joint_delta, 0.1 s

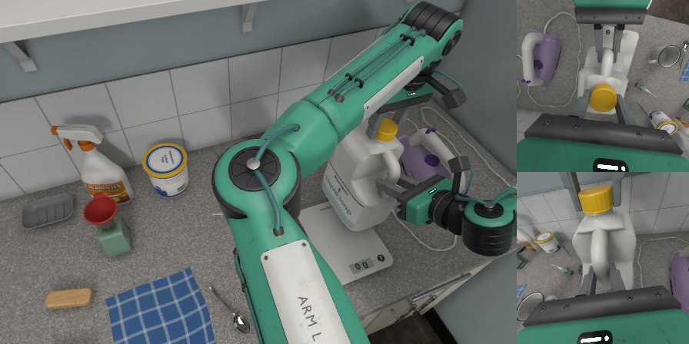R joints 81 41 -103 134 5 -82 -85, 558 -103 1138, 89 16 -42, 17 -98 1, 24. L joints 94 0 -80 70 89 -101 70, 623 -103 1234, 2 1 -100, -1 100 1, 46. Torso joints 787. Camera 251 330 1717, 57 -25 -78, -37 -93 3

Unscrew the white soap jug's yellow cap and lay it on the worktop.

R508502508503507501498476 L507501502500518502769490 T491
